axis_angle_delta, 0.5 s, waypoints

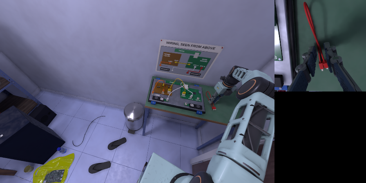R 696 -86 33, -2 -2 -100, 56 -83 0, 20. Base. Camera -14 174 739, 54 32 -78, 51 -86 0

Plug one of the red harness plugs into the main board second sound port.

position: 0.0 0.0 0.0; rotation: 0.00 -1.00 -0.10 0.1; gripper: 0.0
base: 0.0 0.0 0.0
